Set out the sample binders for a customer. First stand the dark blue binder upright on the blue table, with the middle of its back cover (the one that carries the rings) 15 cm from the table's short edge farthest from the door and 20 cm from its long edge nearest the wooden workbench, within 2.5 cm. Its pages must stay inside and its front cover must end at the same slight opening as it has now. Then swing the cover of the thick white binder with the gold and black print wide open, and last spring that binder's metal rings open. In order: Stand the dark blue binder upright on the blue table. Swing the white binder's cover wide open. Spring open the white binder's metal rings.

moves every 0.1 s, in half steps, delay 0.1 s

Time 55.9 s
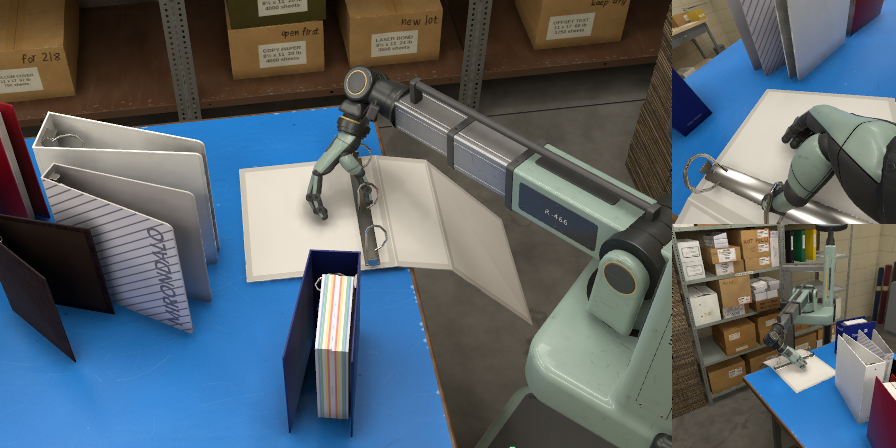C549 R501863572530574439405521479074t515502624i521591625m504591625r491590620e529819593

R498520499500500484500
R498518499500500484500r493504502
Rr492505502
R501520498r491505502
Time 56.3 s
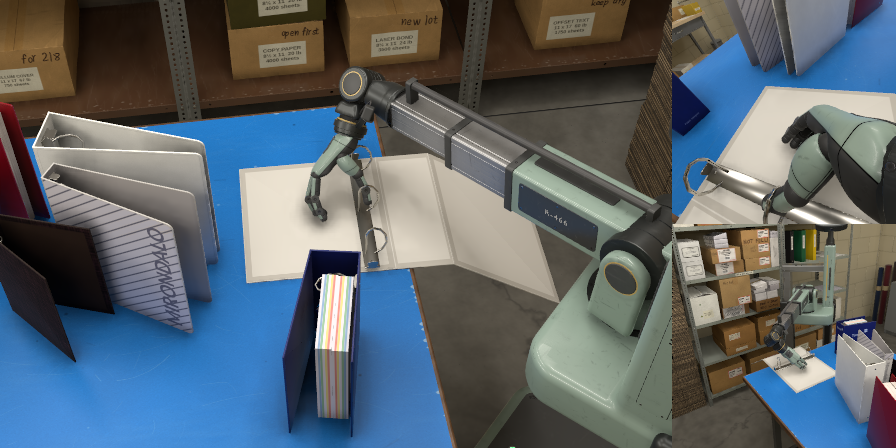C549 R501864572533573440406525479074t515502624i521591625m504592625r492589621e527819593

Rt501501501r490506502
Rt501502501
Rr489507502
Rr488508502
Rt502501500i500503500m500502500r490511501
R504522498t502496500i500506500m500506500r488514501
Rt502491500i500509500m500509500r487521499
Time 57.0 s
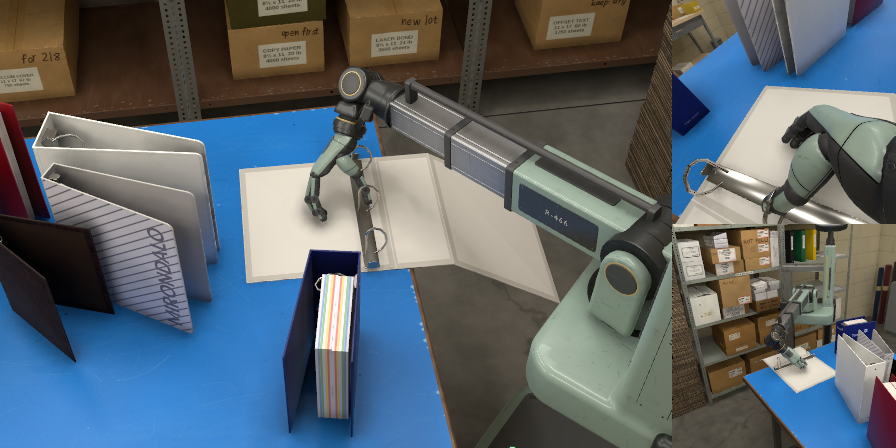C549 R501864572533573440406526479076t514501624i521592625m504592625r492589621e527819593

R506524500t502490500i500507500r485523499
R507526498t502492499r484524498
R505528497r483524497
R505530497r482524495
